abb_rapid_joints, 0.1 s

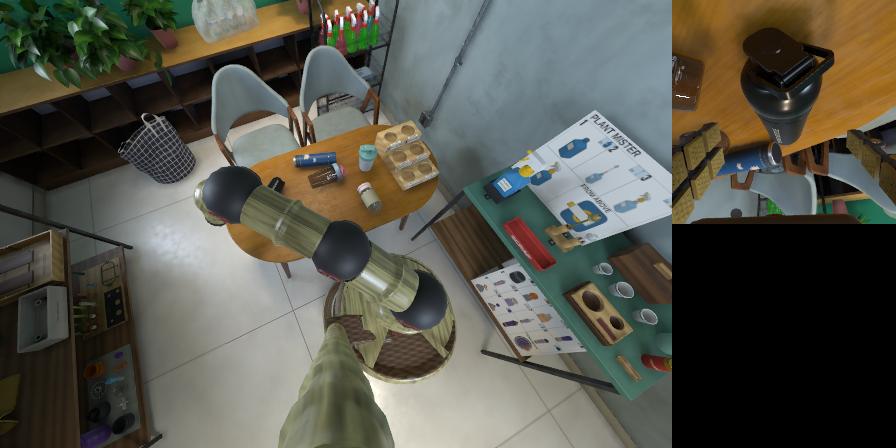R joints -58 59 10 81 -65 47 -43, 553 482 131, 60 -29 -75, 44 90 0, 123. Torso joints 213. Camera 32 193 1057, 36 -5 -93, -11 -99 1
MoveAbsJ [-57.6,59.1,10.1,80.5,-65.0,46.5,-42.9], vmax, fine, tool0;
g_MoveTo 123.4;
Set_torso [213.1];

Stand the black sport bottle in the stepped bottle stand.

MoveAbsJ [-57.5,61.8,10.6,78.4,-65.8,45.7,-42.0], vmax, fine, tool0;
